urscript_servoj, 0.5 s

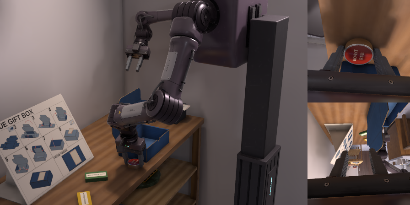R joints 75 25 -82 40 -83 40 -4, 574 -119 1100, -20 73 -65, -96 -27 -1, 40. L joints -7 35 -23 90 -54 -38 0, 334 197 820, 5 -27 -96, 98 18 0, 57. Torso joints 928. Base. Camera -599 1415 1642, 53 -77 -35, -82 -57 0
servoj([1.3138, 0.4413, -1.4285, 0.6969, -1.4531, 0.6937, -0.0674]) # right
rq_move(162) # right
servoj([-0.1220, 0.6181, -0.4056, 1.5689, -0.9412, -0.6590, 0.0021]) # left
rq_move(124) # left
set_torso([0.928])
set_base([0.000, 0.000, 0.0000])

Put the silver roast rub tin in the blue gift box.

servoj([1.3135, 0.4436, -1.4260, 0.7009, -1.4532, 0.6918, -0.0655]) # right
servoj([-0.1485, 0.6452, -0.3304, 1.7061, -1.0816, -0.6984, 0.1337]) # left
rq_move(128) # left
set_base([0.000, 0.000, 0.0003])
